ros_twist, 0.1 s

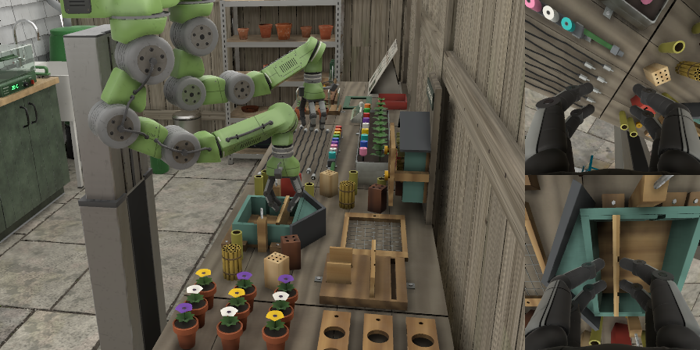R 366 38 97, 1 0 -100, -100 0 -1, 20, tips 18 -18 147, 18 18 147, -18 18 147, -18 -17 146. L 401 479 211, 0 0 -100, 47 -88 0, 56, tips 18 36 147, 18 -36 146, -18 -36 146, -18 36 146. Base. Camera 609 -1493 771, -18 92 -35, 98 18 -3

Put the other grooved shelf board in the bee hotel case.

right_twist: {linear: {x: 0.150, y: -0.148, z: 0.046}, angular: {x: 0.00, y: 0.00, z: 0.00}}
right_gripper: {position: 0.020}
right_thumb: {thumb_x: 0.000, thumb_y: 0.000, thumb_z: 0.000}
right_index: {index_x: 0.000, index_y: 0.000, index_z: 0.000}
right_middle: {middle_x: 0.000, middle_y: 0.000, middle_z: 0.000}
right_ring: {ring_x: 0.000, ring_y: 0.000, ring_z: 0.000}
left_twist: {linear: {x: 0.000, y: 0.000, z: 0.000}, angular: {x: 0.00, y: 0.00, z: 0.00}}
left_gripper: {position: 0.056}
left_thumb: {thumb_x: 0.000, thumb_y: 0.000, thumb_z: 0.000}
left_index: {index_x: 0.000, index_y: 0.000, index_z: 0.000}
left_middle: {middle_x: 0.000, middle_y: 0.000, middle_z: 0.000}
left_ring: {ring_x: 0.000, ring_y: 0.000, ring_z: 0.000}
cmd_vel: {linear: {x: 0.000, y: 0.000}, angular: {z: 0.00}}
